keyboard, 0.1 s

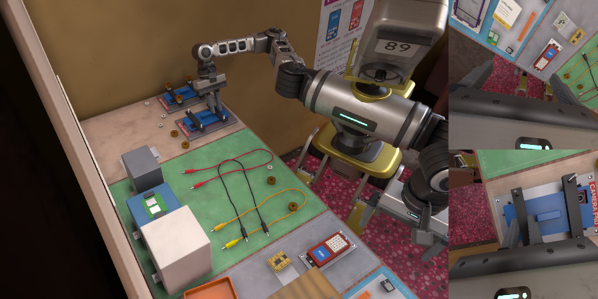R -35 753 951, 21 91 -36, -86 0 -51, 18. L 331 577 324, 0 100 0, -79 0 61, 110. Base. Camera 794, 0 71 70, 100 1 0

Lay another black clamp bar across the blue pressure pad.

R> z15
